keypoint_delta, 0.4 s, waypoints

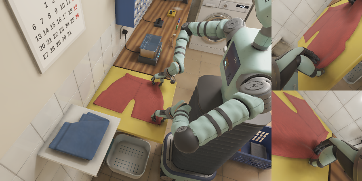R 185 916 868, -3 100 1, -95 -3 32, 26, tips 13 20 105, 18 59 106, 4 59 105. L 173 917 580, -1 100 0, 95 1 -33, 26, tips 13 -20 105, 18 -59 106, 4 -59 105. Base. Camera 1810, 3 75 66, 100 -4 0

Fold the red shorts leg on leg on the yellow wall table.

R500504500492499504515500496t500505499i500492500m500493500 L500502499489500505515501495t500494500i500510500m500508500
